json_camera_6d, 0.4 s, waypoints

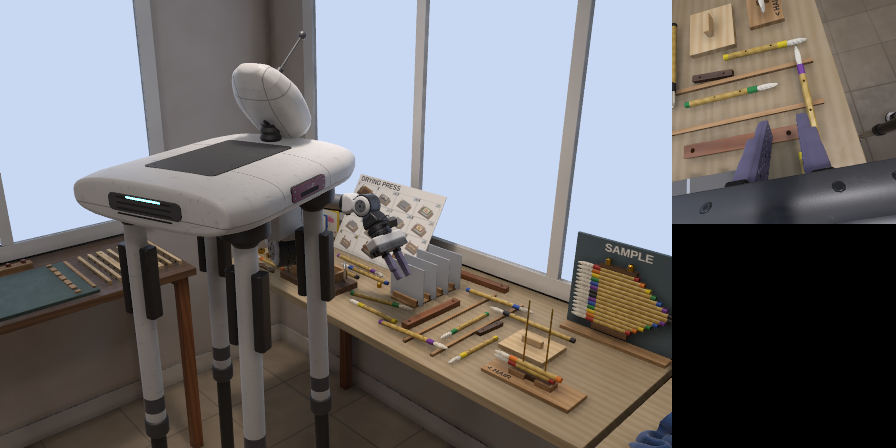R 188 140 1767, 45 87 -21, -75 23 -62, 26. Base. Camera 1665, -1 -94 -33
{"arm": {"position": [0.188, 0.140, 1.767], "rotation": [0.491, -0.436, -0.754, -0.748, 0.233, -0.622], "gripper": 0.026}, "base": [0.000, 0.000, 0.000]}

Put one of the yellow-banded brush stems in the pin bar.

{"arm": {"position": [0.107, 0.114, 1.848], "rotation": [0.468, -0.481, -0.741, -0.749, 0.228, -0.622], "gripper": 0.026}, "base": [0.000, 0.000, 0.000]}
